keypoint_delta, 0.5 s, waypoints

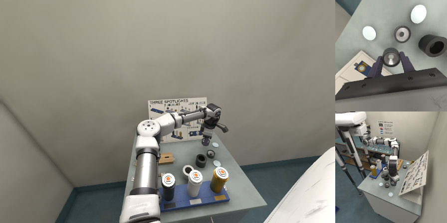R 242 524 513, 0 100 1, -38 1 -92, 47. Base. Camera 1486, 0 51 86, 100 0 0

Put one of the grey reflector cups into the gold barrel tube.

R487395342496500489503499508 B500500500
